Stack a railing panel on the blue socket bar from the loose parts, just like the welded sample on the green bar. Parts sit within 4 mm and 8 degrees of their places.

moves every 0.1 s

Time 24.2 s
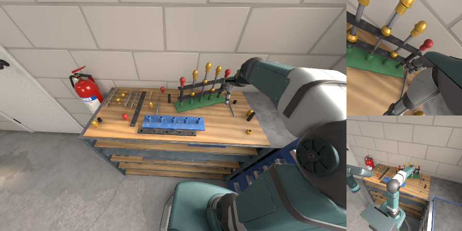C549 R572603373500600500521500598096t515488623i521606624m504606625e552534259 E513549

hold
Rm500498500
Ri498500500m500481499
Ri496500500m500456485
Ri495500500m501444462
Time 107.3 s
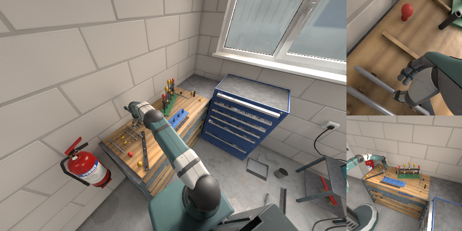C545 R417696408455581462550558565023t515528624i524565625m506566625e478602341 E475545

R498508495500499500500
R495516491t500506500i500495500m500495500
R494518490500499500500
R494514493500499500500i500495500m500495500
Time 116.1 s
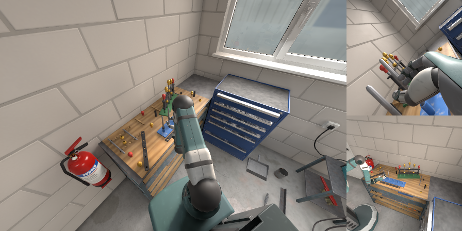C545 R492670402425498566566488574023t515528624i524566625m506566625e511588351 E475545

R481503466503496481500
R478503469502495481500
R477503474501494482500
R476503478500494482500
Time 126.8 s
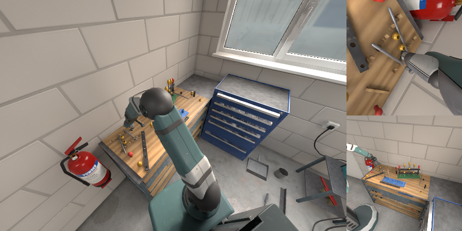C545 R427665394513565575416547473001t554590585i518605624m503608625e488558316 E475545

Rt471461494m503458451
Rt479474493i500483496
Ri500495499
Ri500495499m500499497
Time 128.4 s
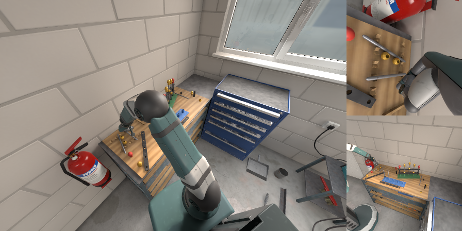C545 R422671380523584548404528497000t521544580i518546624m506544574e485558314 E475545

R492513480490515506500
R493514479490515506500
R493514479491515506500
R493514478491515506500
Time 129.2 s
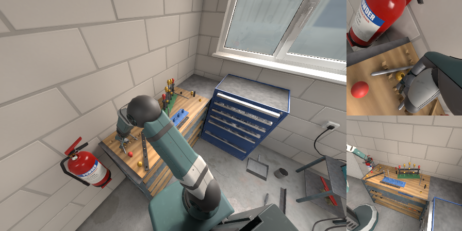C545 R416684361522597513407517533000t521544580i518546624m506544574e479562312 E475545

R494516479491515505500
R495516479492514505500
R496515482493513504500
R497513486494510503500
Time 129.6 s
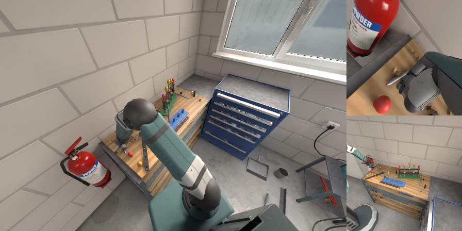C545 R414690352516599497415515551000t521544580i518546624m506544574e475564311 E475545

R498514491497506502500
R498515496
R499512499
R500506500500500500500
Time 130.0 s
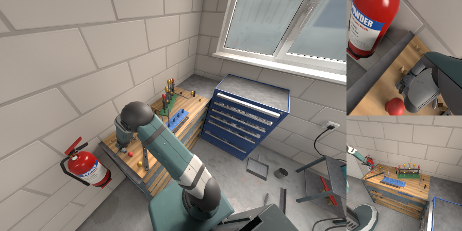C545 R413697349513599491419516556000t521544580i518546624m506544574e473568312 E475545

hold
hold
hold
R500509500
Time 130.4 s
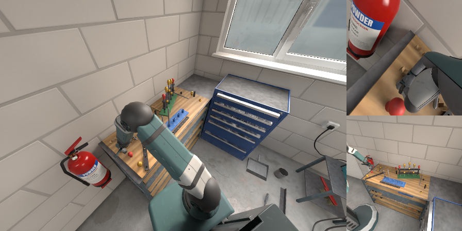C545 R413697349513599491419516556000t521544580i518546624m506544574e472568312 E475545

R501517500
R501519500500501500500
R500514501
R500508500
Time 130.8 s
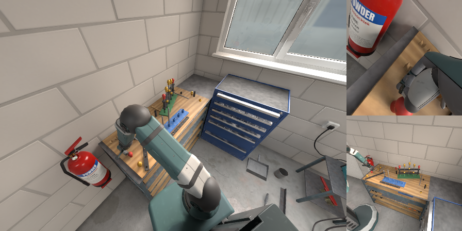C545 R413704349513599491419516557000t521544580i518546624m506544574e470572314 E475545

hold
hold
R500500501
R499500503
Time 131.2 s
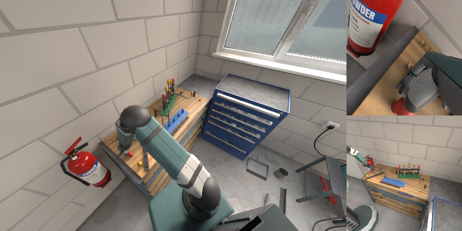C545 R413705349513599491419516557000t521544580i518546624m506544574e469573314 E475545

R497500505
R494500508
R493500511500501500500
R493499511i500502501
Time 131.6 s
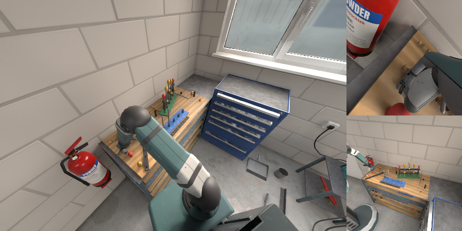C545 R411705353513599491420516557000t521544580i518545623m506544574e469574316 E475545

R494498509
R498493503
R501485499i499504501
R502476498i499502501
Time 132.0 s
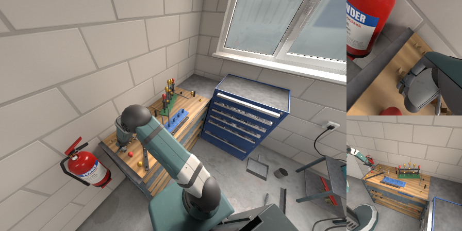C545 R410700354513599491420516558000t521544581i517547624m506544574e470573315 E475545

R501471499
R500474500i500501500
R500482500
R500491500
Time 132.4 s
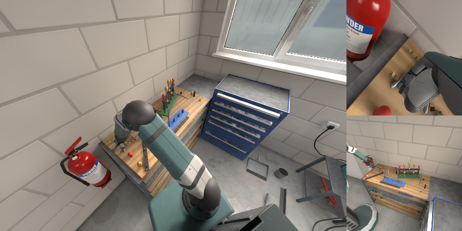C545 R410692354513599491420515558000t521544581i517548624m506544574e474567313 E475545

Ri500499500
Ri500498500
Ri500499500
R500499500i500501500
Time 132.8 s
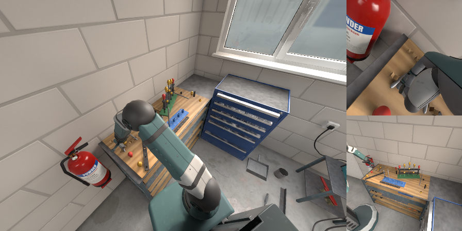C545 R410691354513599491420516558000t521544581i517547624m506544574e474566312 E475545

R499496502501497499500
R498492505501494497500
R497487508502490494500
R496484510503487492500i500502501
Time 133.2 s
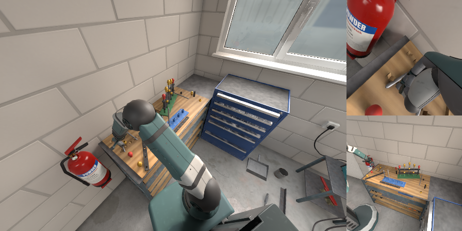C545 R409687356520598495415519549000t521544580i518546624m506544574e475566312 E475545

R496483510503487492500
R496484510502488493500
R497487508502490495500
R499492505501493496500
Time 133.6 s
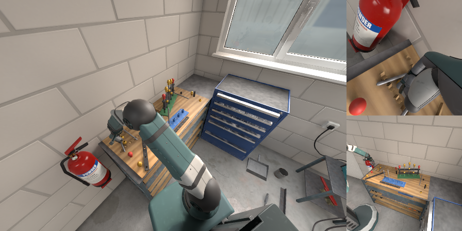C545 R408681360528596502410525536000t521544581i518548625m506544574e475565312 E475545

R500496503
hold
R500500500
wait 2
R500505500e500505500
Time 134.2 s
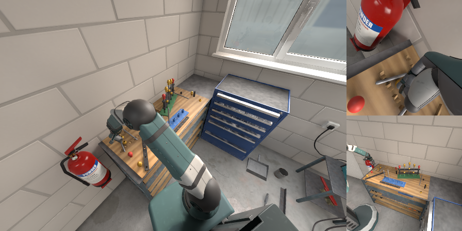C545 R408680361530595503410527534000t521544581i518548625m506544574e475565313 E475545

R500513500e500513500
R500521500e500520500
R500525500e499524501
R500526500e499524501
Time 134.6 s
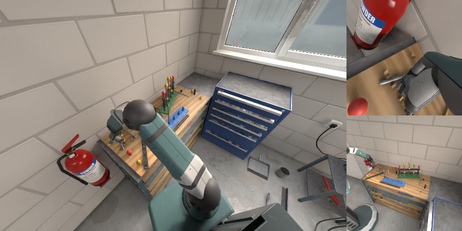C545 R408681361530595502410527534000t521544581i518548625m506544574e474566313 E475545

R500523500e500522500
R500516500e502519499
R501507500
hold
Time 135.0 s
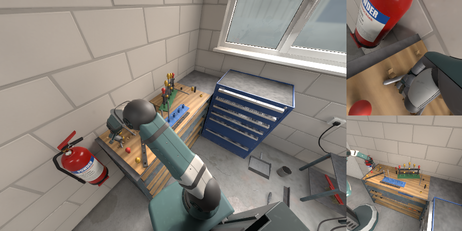C545 R408680361530595503410527534000t521544581i518548625m506544574e475566313 E475545

hold
R500501500
hold
hold
Rt500500507i499509502m500500504
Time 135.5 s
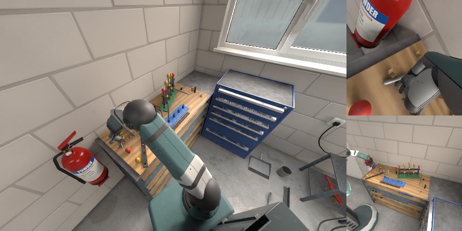C545 R408680361530595503410527534000t521544581i518548625m506544574e475566313 E475545

Rt498491529i500528505m499502520
Rt495467542i502541503m499523542
Rt495449535i505545499m500555545
Rt496454517i506536495m501553530
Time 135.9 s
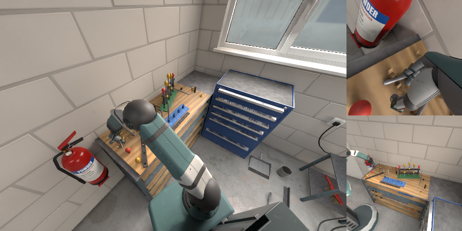C545 R408680361530595503410527534059t516508624i520588629m505576622e475566313 E475545

Rt499471502m501538510
Rt499487498i503514496m501517500
Rm501510500
hold
